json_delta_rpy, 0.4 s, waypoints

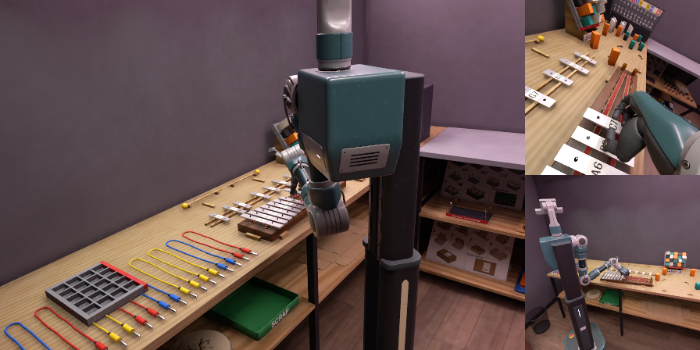R -13 -558 65, 15 -21 -97, -77 -64 1, 9, tips 17 30 106, 18 63 109, 6 45 63, -10 43 56, -22 42 51. Base. Camera 374 852 670, -17 -93 -34, -98 20 -6

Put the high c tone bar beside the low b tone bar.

{"arm": {"position": {"x": 1.0, "y": 1.0, "z": -18.6}, "rotation": {"roll": -1.0, "pitch": -0.1, "yaw": 0.0}, "grip": 0.00, "thumb": {"thumb_x": -0.6, "thumb_y": 4.7, "thumb_z": -3.7}, "index": {"index_x": 1.3, "index_y": -7.9, "index_z": -3.9}, "middle": {"middle_x": 0.0, "middle_y": -0.8, "middle_z": 0.6}, "ring": {"ring_x": -0.1, "ring_y": 0.3, "ring_z": -0.4}, "little": {"little_x": 0.4, "little_y": 0.0, "little_z": 0.0}}, "base": {"forward": 0.0, "left": -0.1, "turn_left": 0.0}}
